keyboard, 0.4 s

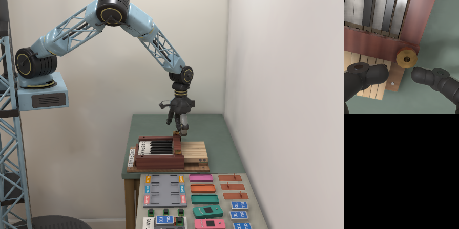R 43 745 1926, 0 100 0, -23 0 97, 29, tips 0 -29 158, 30 122 160, 0 23 159, -30 125 157. Camera 833, 0 32 95, 100 0 0

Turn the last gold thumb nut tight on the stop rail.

> a13 f1 w18 q3 z4 middle 0 6 1
